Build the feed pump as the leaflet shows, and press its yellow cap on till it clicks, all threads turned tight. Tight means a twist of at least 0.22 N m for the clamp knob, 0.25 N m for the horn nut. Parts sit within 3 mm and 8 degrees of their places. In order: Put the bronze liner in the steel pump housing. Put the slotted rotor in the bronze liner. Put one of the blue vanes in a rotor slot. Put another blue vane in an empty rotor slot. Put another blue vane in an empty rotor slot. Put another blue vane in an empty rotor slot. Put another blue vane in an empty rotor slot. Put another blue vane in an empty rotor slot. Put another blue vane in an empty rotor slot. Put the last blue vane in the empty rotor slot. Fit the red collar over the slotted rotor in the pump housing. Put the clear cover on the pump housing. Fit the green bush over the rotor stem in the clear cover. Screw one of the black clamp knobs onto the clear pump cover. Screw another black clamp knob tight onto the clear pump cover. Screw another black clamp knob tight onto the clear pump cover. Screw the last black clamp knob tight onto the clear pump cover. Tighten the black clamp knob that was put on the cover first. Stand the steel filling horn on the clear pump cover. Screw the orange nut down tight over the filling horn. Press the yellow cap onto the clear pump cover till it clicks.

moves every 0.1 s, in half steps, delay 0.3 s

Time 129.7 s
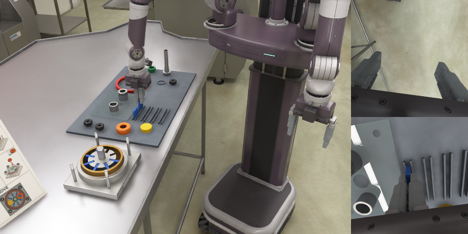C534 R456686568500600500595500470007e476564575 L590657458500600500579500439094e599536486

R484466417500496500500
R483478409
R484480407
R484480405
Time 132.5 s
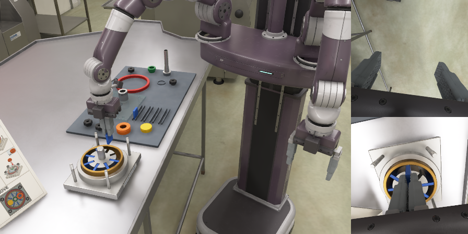C534 R437667488500600500596500471007e475561520 L581657427500600500579500439094e590536455

hold
hold
hold
R496508498
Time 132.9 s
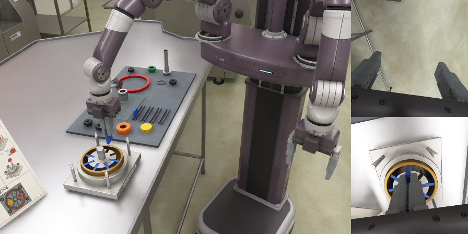C534 R437668488501600501596500471007e475562519 L580657426500600501579500439094e590536455

R489518491
R487522488
R491520491
R497510496
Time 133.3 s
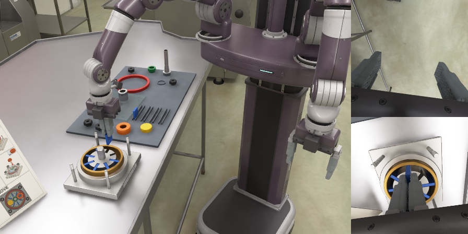C534 R436669487501600501596500471007e475563519 L581657427500600500579500439094e590536455

hold
L502498502
hold
hold
